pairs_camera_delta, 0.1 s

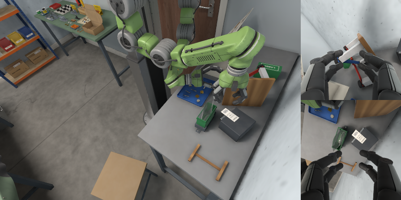R 314 -9 646, 18 60 78, 95 9 -29, 43, tips 18 -29 146, 18 29 146, -18 29 146, -18 -29 146. L 371 -126 839, 98 -6 -21, 6 100 -3, 39, tips 19 28 146, 18 -27 146, -18 -27 146, -18 28 146. Base. Camera 817, -18 -60 -78

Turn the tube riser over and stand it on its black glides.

R: position x=+0 y=+0 z=+0 grip=-1 index index_x=+0 index_y=+0 index_z=+0 middle middle_x=+0 middle_y=-1 middle_z=+0 ring ring_x=+0 ring_y=+0 ring_z=+0 | L: position x=-1 y=+1 z=-2 rotation rx=+16.9 ry=-3.5 rz=-4.4 grip=-1 thumb thumb_x=+0 thumb_y=+1 thumb_z=-1 index index_x=+0 index_y=+0 index_z=+0 middle middle_x=+0 middle_y=-1 middle_z=-1 ring ring_x=+0 ring_y=+0 ring_z=+0
